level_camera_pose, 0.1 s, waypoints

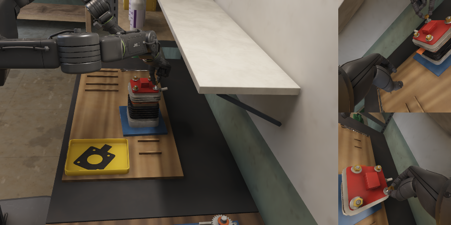R 6 538 1043, 0 100 -1, 62 1 78, 2, tips 13 29 104, 14 51 106, 6 38 53, -8 36 47, -18 35 43. L -144 527 1245, 0 100 0, -100 0 -7, 16, tips 13 -19 104, 13 -60 105, 6 -37 62, -8 -34 55, -18 -33 50. Base. Camera 751, 5 54 84, 100 -10 0
R501635511500600499562501578002t500500500i500500500m500500500r500500500l500500500 L464632561500600500400500493016t500500500i500500500m500500500r500500500l500500500 B500500500

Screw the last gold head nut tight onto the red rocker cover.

R502636510500600499563501578000t500512496i502487495r500499500l501499501 Lm500501499 B500500501
